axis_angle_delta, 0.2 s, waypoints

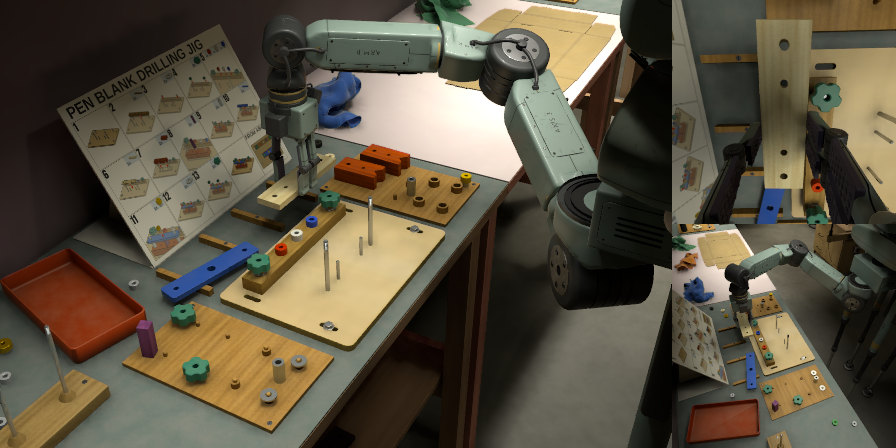R 770 -72 950, 1 -1 -100, -100 2 -1, 46. Base. Camera 58 920 1668, 44 -70 -56, -86 -52 -3

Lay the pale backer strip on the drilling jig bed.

position: -4.4 2.6 2.2; rotation: 0.64 0.45 0.62 0.8; gripper: 3.7
